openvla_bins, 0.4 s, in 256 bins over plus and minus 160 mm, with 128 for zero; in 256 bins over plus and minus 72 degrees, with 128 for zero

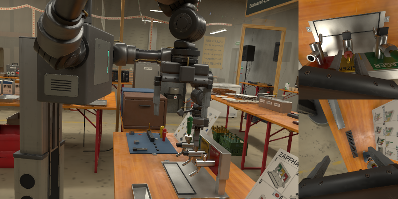R 78 30 634, -7 99 15, 99 5 9, 110. L 213 193 1148, -6 99 15, 20 -13 97, 34. Base. Camera 1287, 7 -99 -15

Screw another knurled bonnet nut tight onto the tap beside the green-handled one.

128 128 128 128 128 128 255 115 101 136 128 128 128 115 128 128 128
